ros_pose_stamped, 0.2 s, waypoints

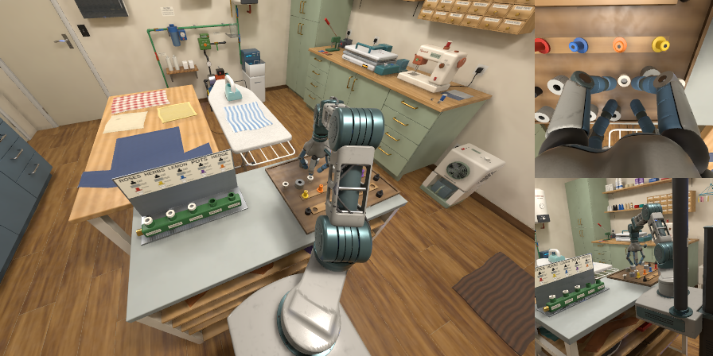R 535 -311 99, 0 0 -100, 70 72 0, 41, tips 0 -30 157, 30 0 158, 0 30 158, -30 0 157. Base. Head -23 46. Camera 14 131 703, 64 -27 -72, -39 -92 0
pose: {position: {x: 0.5348, y: -0.3110, z: 0.0992}, orientation: {x: 0.376, y: 0.926, z: 0.000, w: 0.001}}
gripper: {position: 0.0405}
thumb: {thumb_x: 0.0000, thumb_y: -0.0297, thumb_z: 0.1571}
index: {index_x: 0.0298, index_y: 0.0000, index_z: 0.1575}
middle: {middle_x: 0.0000, middle_y: 0.0298, middle_z: 0.1575}
ring: {ring_x: -0.0299, ring_y: 0.0000, ring_z: 0.1573}
base: {forward: 0.0000, left: 0.0000, turn_left: 0.000}
head: {pan: -0.401, tilt: 0.799}

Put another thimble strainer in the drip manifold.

pose: {position: {x: 0.5351, y: -0.3105, z: 0.0937}, orientation: {x: 0.376, y: 0.926, z: 0.000, w: 0.001}}
gripper: {position: 0.0406}
thumb: {thumb_x: 0.0000, thumb_y: -0.0289, thumb_z: 0.1570}
index: {index_x: 0.0299, index_y: 0.0000, index_z: 0.1575}
middle: {middle_x: 0.0000, middle_y: 0.0299, middle_z: 0.1575}
ring: {ring_x: -0.0295, ring_y: 0.0000, ring_z: 0.1572}
